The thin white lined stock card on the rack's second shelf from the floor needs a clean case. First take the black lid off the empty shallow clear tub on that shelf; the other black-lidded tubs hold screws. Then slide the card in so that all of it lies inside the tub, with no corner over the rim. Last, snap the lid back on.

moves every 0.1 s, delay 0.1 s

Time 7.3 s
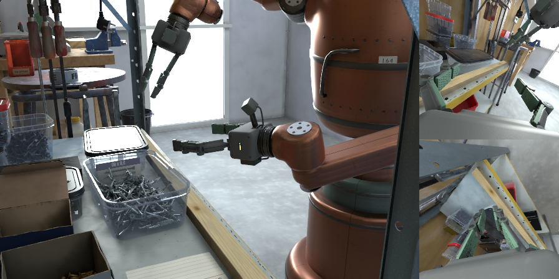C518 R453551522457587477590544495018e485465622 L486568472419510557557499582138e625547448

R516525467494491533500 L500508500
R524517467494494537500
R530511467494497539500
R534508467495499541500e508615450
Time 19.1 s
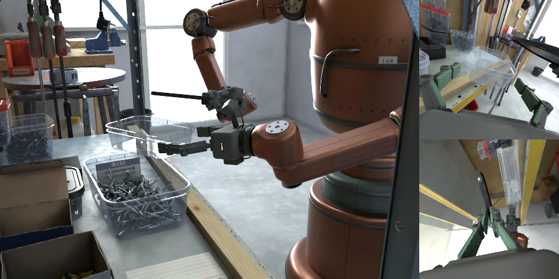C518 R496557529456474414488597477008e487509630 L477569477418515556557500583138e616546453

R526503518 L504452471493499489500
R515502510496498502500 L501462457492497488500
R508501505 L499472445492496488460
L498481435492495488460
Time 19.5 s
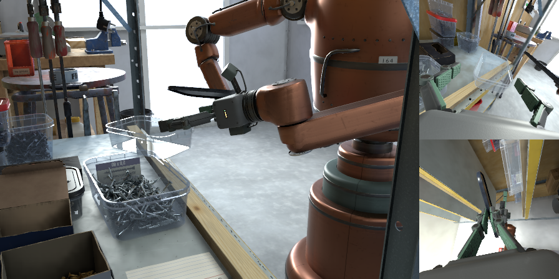C518 R504558535460466415485594469008e489515631 L479555465420530552555500584138e619525436

L498487429492494488460
L497489430493494488460
L498491435493494489465
L498493449495496491500
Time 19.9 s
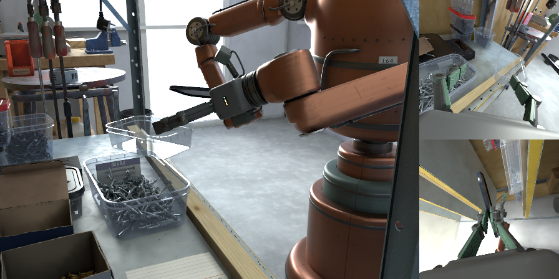C518 R504558535460466415485594469008e489516631 L478552447422542546550500587112e616515434

L499495464496497494500
L500497480497498496500
L500499490
L500499496
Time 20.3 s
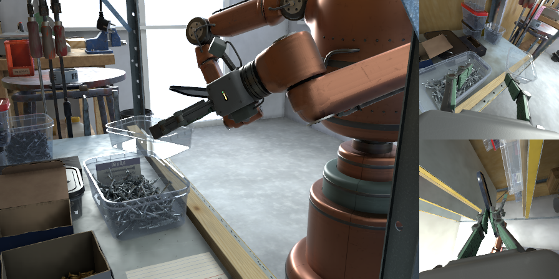C518 R504558535460466415486594469008e489516631 L478550435424549541547500588090e612508435

hold
hold
hold
R500502500 L500498500
R500505500e504506506 Le502499495
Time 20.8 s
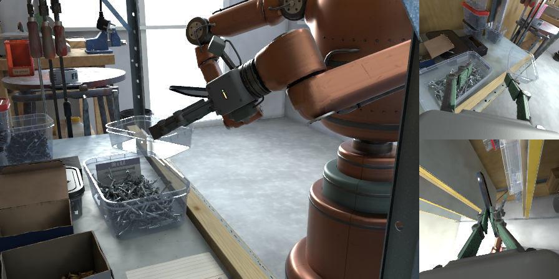C518 R504558535460466415485594469008e489516631 L478550435424550540547500588090e611507435

R500510500e506511509 Le503501491
R500515500e507516511 Le505503488
R500518500e507519509 Le505505485
R500521500e506522508 L501497500e506506484
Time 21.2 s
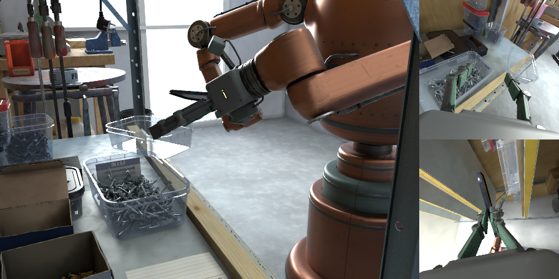C518 R504562535460466415486594469008e490518633 L478550435424550540547500588090e612508433

R501524500e505525507 Le505507483
R501526500e505527506 Le505508482
R501527500e504528505 Le504508482
R500528500e504528504 L500499500e504509482
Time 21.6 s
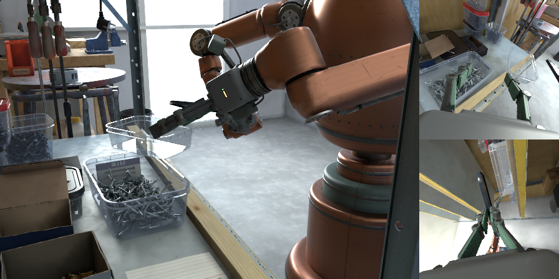C518 R504570535460466415485594469008e492526635 L478550435424550540547500588090e614510428

R500527500500500500500e503527503 Le503509482
R500525500e503525503 L500500500e503509484
R500523500e503523503 Le503508486
R501519500e504520504 Le502507488
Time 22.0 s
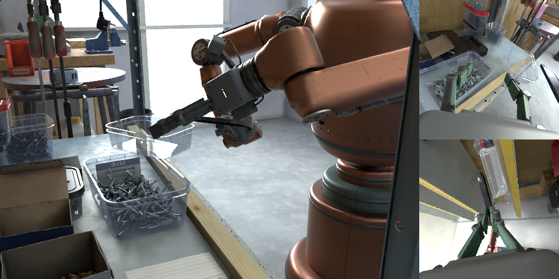C518 R504579535460466415486594469008e494537637 L478550435424550540547500588090e615513421

R501516501e504516504 L501500500
R501511500e505512505
R501507500e506508506
Re506505506
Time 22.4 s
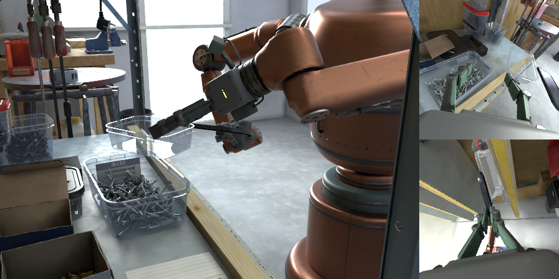C518 R504583535460466415486594469008e494540637 L478550435424550540547500588090e615514419

hold
hold
hold
hold
L501501494500498500500
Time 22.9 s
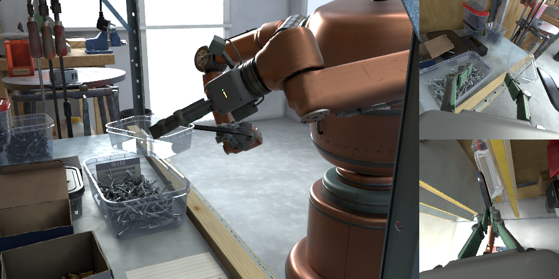C518 R504583535460466415486594469008e496542639 L478550435424550540547500588090e615514418

L502503486500495499500
L505505471499489497500
L508507457499483495500
L511508439498476493500
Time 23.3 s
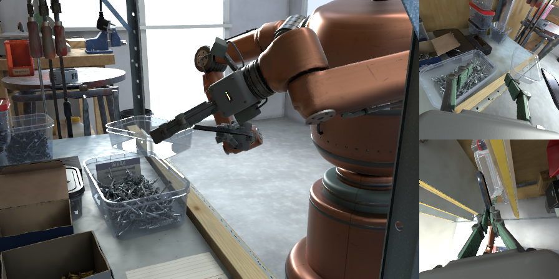C518 R504583535460466415486594469008e496542639 L479551428421552533539500592090e618512417

L513511425498471492500
L514512417498469491500
L515512415499468490500
L515511416499468490500
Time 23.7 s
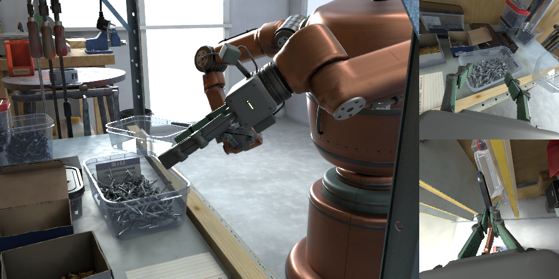C518 R504583535460466415486594469008e496542639 L482555407420559511512499599090e621506416

L515511417500468490500
L514514422500470491500e478479515
L513518429500472492500
L510520446500478494500
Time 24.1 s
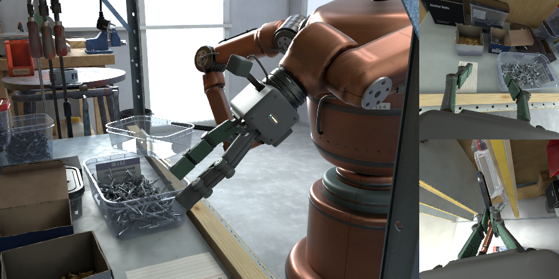C518 R504583535460466415486594469008e496542639 L487560379429568483476499597090e615497420

L507521462500484495500
L504519478
L502517490
hold
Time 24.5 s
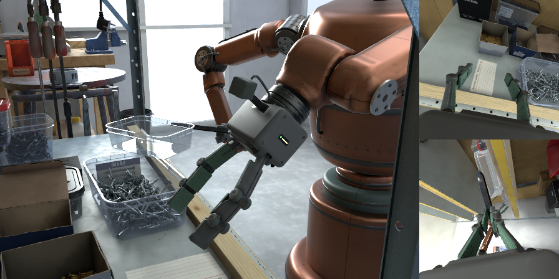C518 R504584535460466415486594469008e496542639 L489566369434571474463499593090e610500422

L500506499
hold
hold
hold
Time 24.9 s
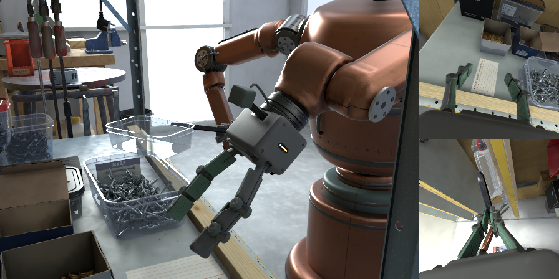C518 R504583535460466415486594469008e496542639 L489568369435571474463500593090e610501422

hold
L498505500
L496512499
L492522497
L489528495
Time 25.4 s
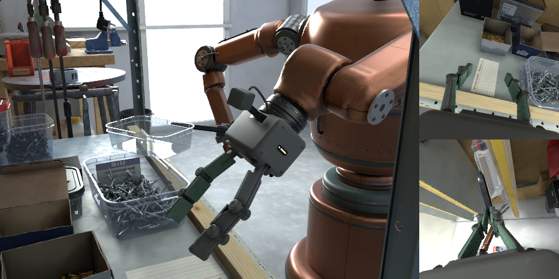C518 R504583535460466415486594469008e496542639 L488570369435571474463500593090e608504423

L489529496
L491525496
R500499501 L494519497
L496514498
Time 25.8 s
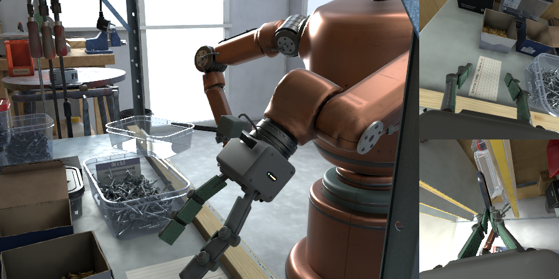C518 R504583535460466415486594469008e496542639 L485578368435571474463500593090e604514426

L497509499
L498506500500500500460
L500501499500500501460
L501499500500500501460
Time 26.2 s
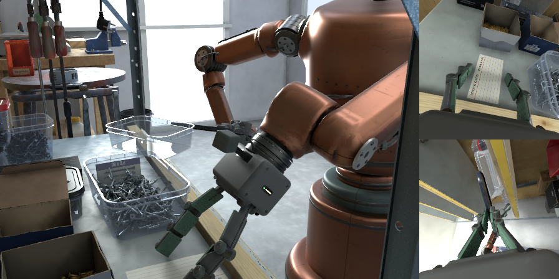C518 R504583535460466415486594469008e496541639 L484581367435571474463500593088e602518427

L501499501500500500460
L501499502500500500466
hold
L502500501
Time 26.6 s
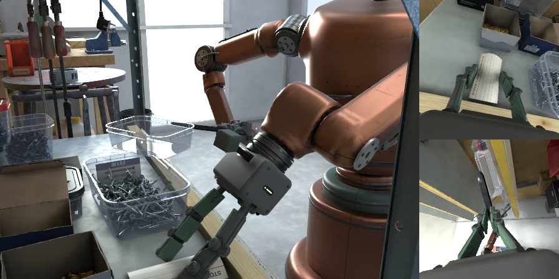C518 R504583535460466415486594469008e496541639 L484581367434571474463500593060e603517426

L502500500
hold
hold
hold
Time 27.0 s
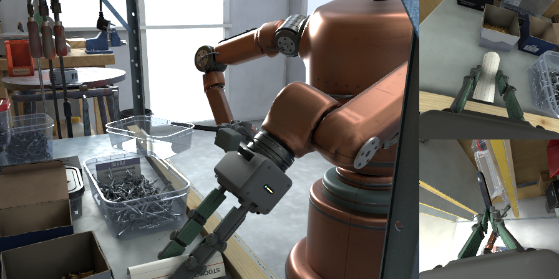C518 R504583535460466415486594469008e496541639 L484581367434571474463500593043e603516426

L501497500
L501492500
L500483500
L500473500
L500465500
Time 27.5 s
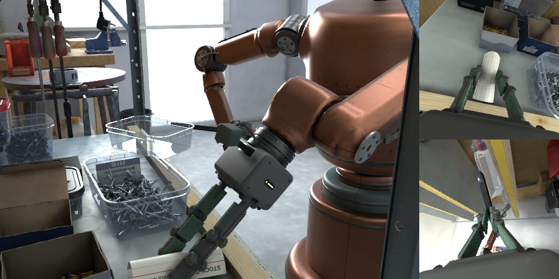C518 R504583535460466415486594469008e496541639 L485578367434571474463500593043e604514425

L500460500
L501460500
L500462500
L500471501
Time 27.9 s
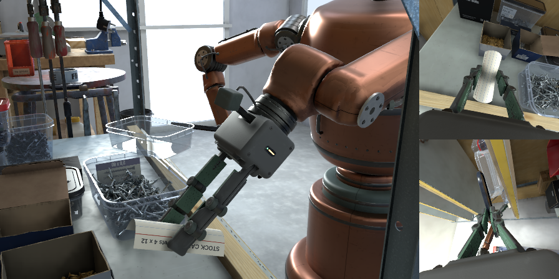C518 R504583535460466415486594469008e496541639 L485566367434571473462500593043e605507425

L500479500
L501488500
hold
hold
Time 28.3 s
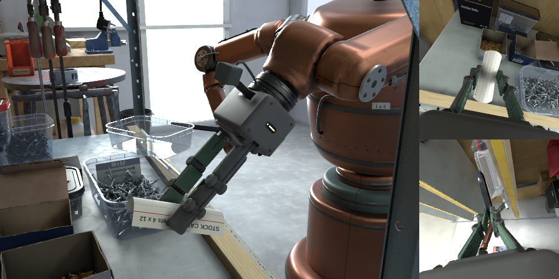C518 R504583535460466415486594469008e496541639 L485560367434571474463500593043e605502425

L500499500
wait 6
L503496501
L506492503
L509484507500501500500
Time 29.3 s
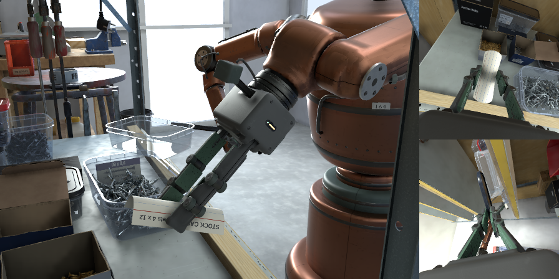C518 R504583535460466415486594469008e496541639 L485560368434571474463500593043e605502425

L512479514500503500500
L511476525500508501500
L509477538500513501500
L502482552500519502500
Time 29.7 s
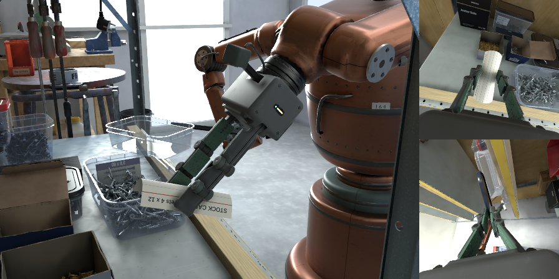C518 R504583535460466415486594469008e496541639 L488553372433570476467500594043e613492422

L495488564500524502500e518492492
L489493573500528502500
L486496578500530503500
L485497581500531503500
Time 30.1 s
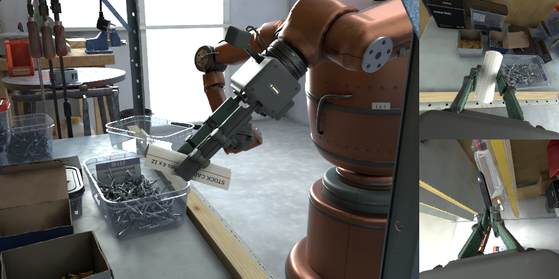C518 R504583535460466415486594469008e496541639 L486550392428569493491500600043e617491420

L485498581501532504500
L484498581501531503500
L484499581501530503500
L483499581501527502500
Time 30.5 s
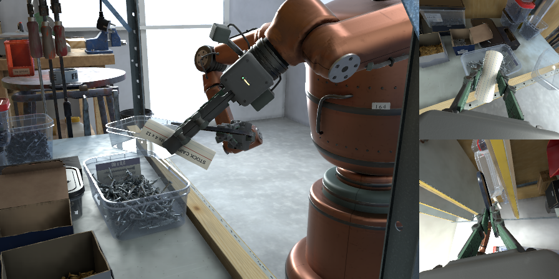C518 R504583535460466415486594469008e496541639 L482549414427567515520500598043e616496420

L482499580501523501500
L481498577501517500500
L480497573500512499500
L480497570499508499500e471491522
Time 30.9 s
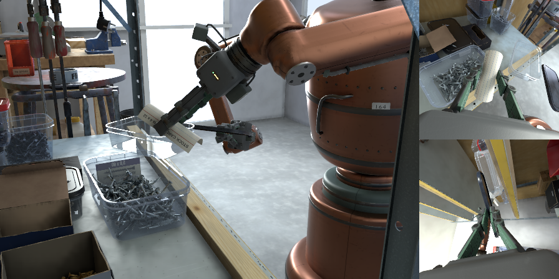C518 R504583535460466415486594469008e496541639 L475549441433566535546500589043e606500425

L480497568499506499500e470485525
L480498567499505498500e471487527
L480498566499504498500
L480498566498504498500
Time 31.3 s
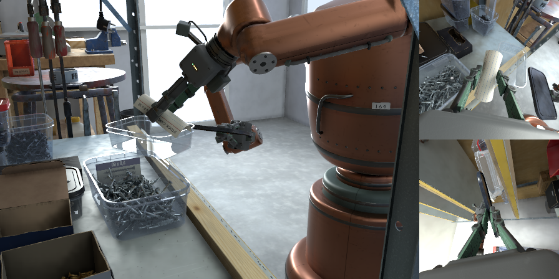C518 R504583535460466415486594469008e496541639 L470548460437567538552500586043e599497431

L481498563498504498500
L483498557498503498500
L485498549499503498500
L489498537
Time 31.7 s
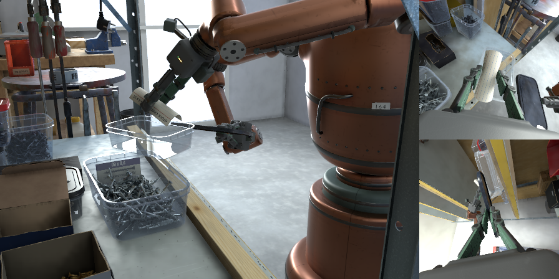C518 R504583535460466415486594469008e496541639 L463548482441570540556500583043e587494443

L493498526
L496499515500501500500
hold
hold
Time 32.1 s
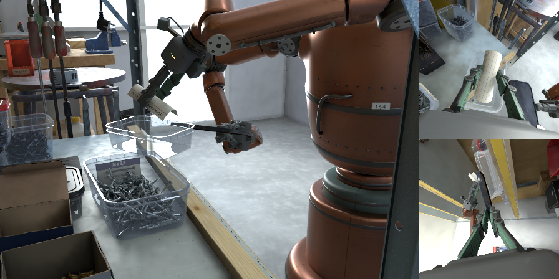C518 R504583535460466415486594469008e496541639 L460548490442571540557500582043e584494447

hold
hold
L500504501
L500509501499500499500
L499518502498500498500
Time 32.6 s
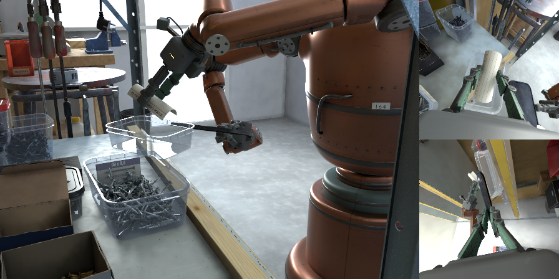C518 R504583535460466415486594469008e496541639 L460548490442571541557500582043e584494447

L498525502498500497500
L497531502497500496500
L497534501497500496500
L497535502497500496500
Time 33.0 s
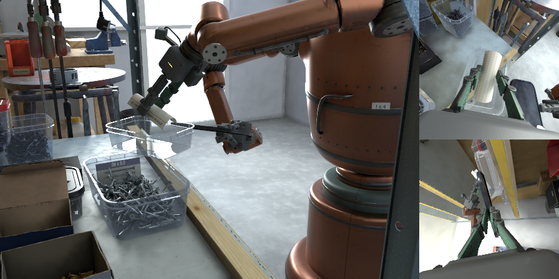C518 R504583535460466415486594469008e496541639 L459556491444573539557500582043e581498450

L497534502497499496500
L498530503
L498526502498500497500
L499522501498500498500
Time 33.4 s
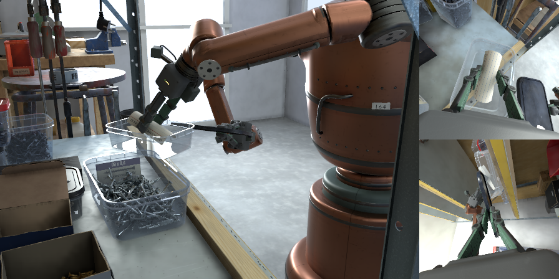C518 R504583535460466415486594469008e496541639 L458566492447577537557500582043e578504454

L499518501498500498500
L499514501
L499511501499500499531
hold
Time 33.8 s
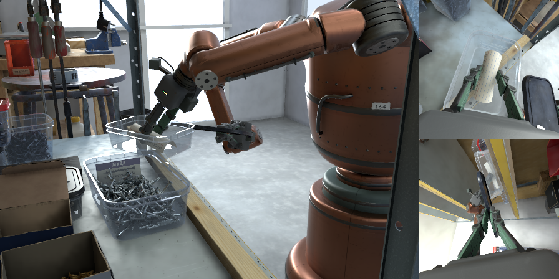C518 R504583535460466415486594469008e496541639 L458572492449578536557500582043e577506455

L499504501
L500502500
L500501500
hold
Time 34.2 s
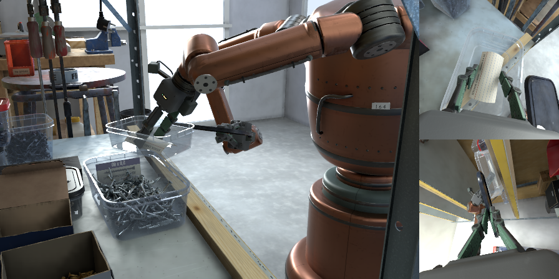C518 R504583535460466415486594469008e496541639 L457574492449579535557500582070e576508457

hold
hold
L501496500
L502490499501500501500
L504481498501500502500e507483491
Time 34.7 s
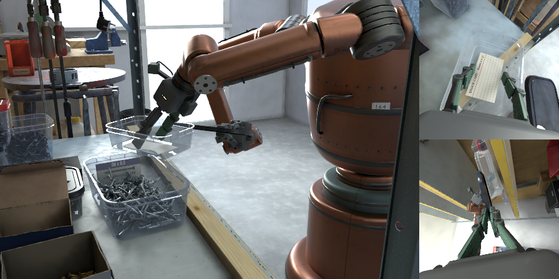C518 R504583535460466415486594469008e496541639 L457573492449578536557500582074e577507456

L506472496502500503500
L508466495503500504500
L510464493504500505500
L516467489505500507500
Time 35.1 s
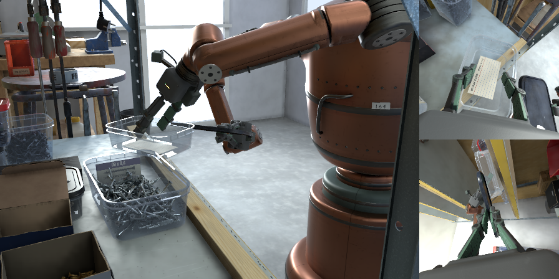C518 R504583535460466415486594469008e496541639 L459564491446576537557500582074e580500451

L523471483506500508460
L533478476507500510460
L541485469509501512460
L545490466509501513460
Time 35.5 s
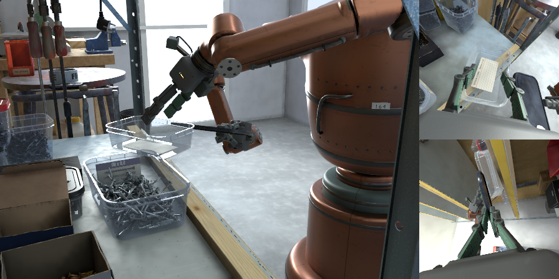C518 R504583535460466415486594469008e496541639 L466557486440569541557500582066e588497441

L546492465510501513460
L545493466509501512460
L543494468509501511460
L535495473507501509464
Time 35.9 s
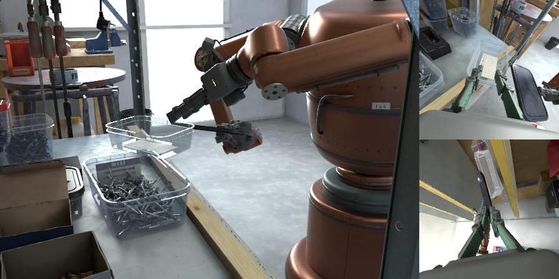C518 R504583535460466415486594469008e496541639 L480554475432555547557500582032e607505423

L527497480505500507500
L516497489
R500500500
hold
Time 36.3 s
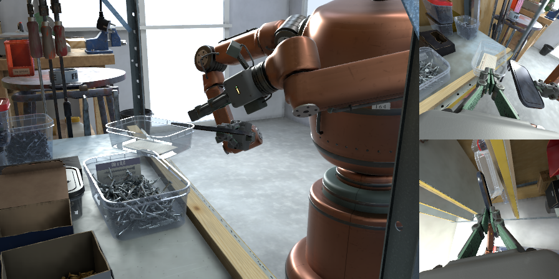C518 R504583535460466415486594469008e496541639 L489553469428548550557500582000e621514415

L501500500
hold
hold
R501499500 L500501500
R501496500e503498503 Le500500502
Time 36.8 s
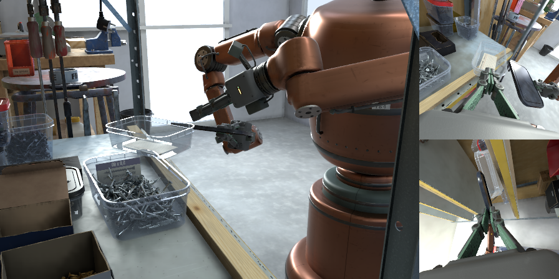C518 R504583535460466415486594469008e496541639 L489553469428547550557500582000e621515415

R501492500e506495506 Le500500503
R500487500e508490509 Le501498506
R500483501e510487510 Le501498508
R500479500e510483511 L500501500e502497510
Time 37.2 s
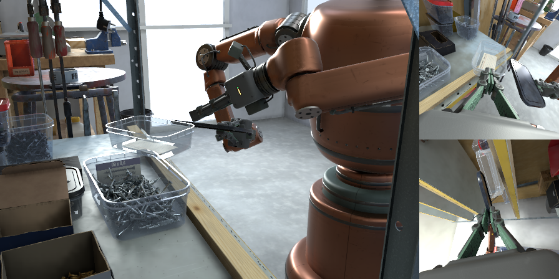C518 R504580535460466415485594469008e498539641 L489553469428547550557500582000e622514417

R501476501e511481511 Le502496511
R501474500e511479511 Le502496512
R501472500e510478511 Le502495513
R500472500e510477510 Le502495514
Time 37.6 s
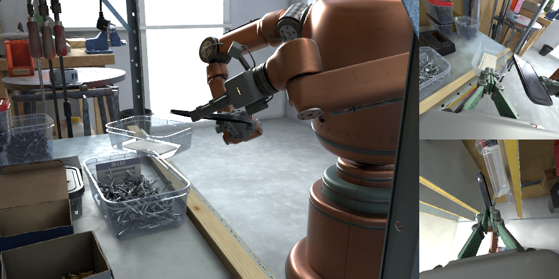C518 R504573535460466415486594469008e500534644 L489554469428547550557500582000e622513419

R500472501e510477510 L501500500e502494515
R500473500e510478509 L501500500500500500500e502493515
R500475500e510480509 L501500500e501493514
R500478500e509483508 L501500500e501494513
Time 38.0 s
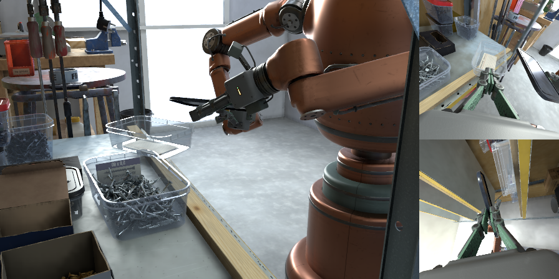C518 R504565535460466415485594469008e504527647 L489553469428547551557500582000e623512424

R500482500e508486507 Le501495511
R500485500e507489506 L500498500
R501490500e506493505
Re505497504
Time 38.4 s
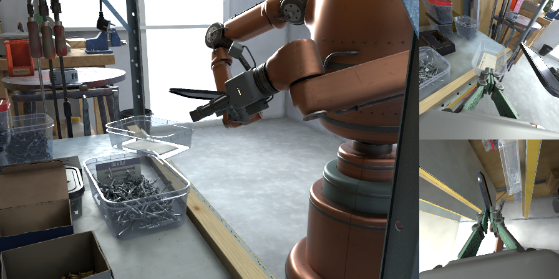C518 R504559535460466415486594469008e507521650 L489553469428547551558500582000e623510428

L500499500
hold
R500499500
hold
hold
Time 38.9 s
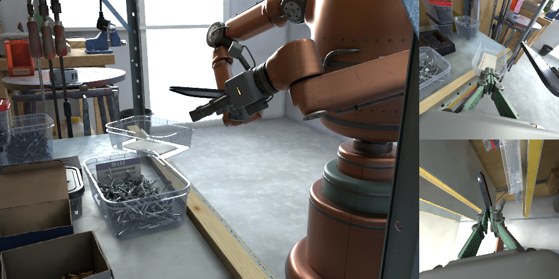C518 R504558535460466415486594469008e507521651 L489553469428547551557500582000e623510428

R495498498501500500500
R489497496503501499500
R476494491506502497500
R464492486510504495500
R453490482513505493500
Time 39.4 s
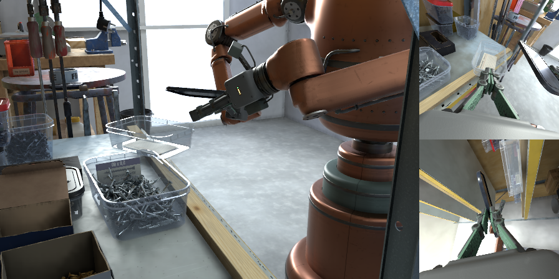C518 R500557534459470414487595473008e505517650 L489553469428547551557500582000e623509428

R448489478515506492500
R450491475515506491500
R454494471515507491500
R459498467515507491500
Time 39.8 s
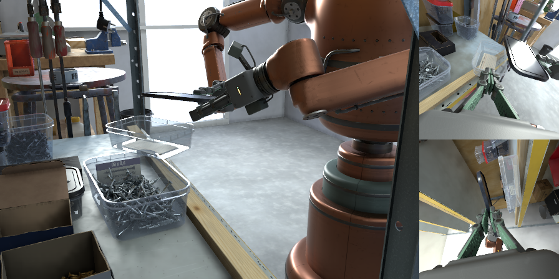C518 R484555527452487413494599489008e498505646 L489553469428547551557500582000e623509428

R464500464515506491500e485490484
R470503464514506491500e485498482
R474503465513505491500e486502481
R481504472511504493500
